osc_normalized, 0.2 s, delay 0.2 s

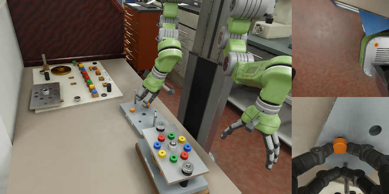R 437 56 49, 10 -33 -94, 95 30 0, 13, tips 19 -15 146, 18 15 146, -18 5 143, -18 -5 143. L 358 467 72, 0 0 -100, 0 -100 0, 126, tips 18 74 147, 18 -74 147, -18 -74 147, -18 74 147. Base. Camera 914 590 520, -57 -63 -53, -77 64 7

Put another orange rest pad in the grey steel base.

[0.005, 0.001, -0.023, 0.000, 0.000, 0.000, 1.00, 0.000, -0.009, 0.008, 0.000, 0.018, 0.007, 0.000, 0.006, 0.008, 0.000, -0.012, 0.008, 0.000, 0.000, 0.000, 0.000, 0.000, 0.000, -1.00, 0.000, 0.000, 0.000, 0.000, 0.000, 0.000, 0.000, 0.000, 0.000, 0.000, 0.000, 0.000, 0.000, 0.000, 0.000]
